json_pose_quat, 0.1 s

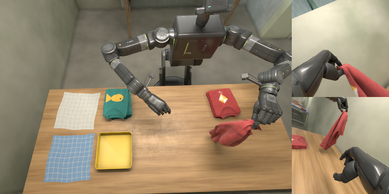R 464 -230 232, 17 42 -89, 65 63 42, 33, tips 15 14 125, 15 79 125, 6 44 74, -10 41 66, -21 39 60. L 624 92 452, 69 -33 -64, -58 27 -77, 0, tips 16 -39 123, 16 -56 125, 7 -45 63, -10 -43 56, -22 -42 51. Base. Camera 770 -342 1074, -42 1 -91, 4 100 -1
{"right": {"position": [0.464, -0.230, 0.232], "rotation": [0.004, 0.359, 0.904, 0.231], "gripper": 0.033, "thumb": [0.015, 0.014, 0.125], "index": [0.015, 0.079, 0.125], "middle": [0.006, 0.044, 0.074], "ring": [-0.010, 0.041, 0.066], "little": [-0.021, 0.039, 0.060]}, "left": {"position": [0.624, 0.092, 0.452], "rotation": [0.226, -0.484, 0.765, -0.359], "gripper": 0.000, "thumb": [0.016, -0.039, 0.123], "index": [0.016, -0.056, 0.125], "middle": [0.007, -0.045, 0.063], "ring": [-0.010, -0.043, 0.056], "little": [-0.022, -0.042, 0.051]}, "base": [0.000, 0.000, 0.000]}

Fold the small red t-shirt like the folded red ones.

{"left": {"position": [0.624, 0.091, 0.452], "thumb": [0.016, -0.050, 0.119], "index": [0.019, -0.044, 0.121], "ring": [-0.010, -0.044, 0.056], "little": [-0.021, -0.041, 0.051]}}
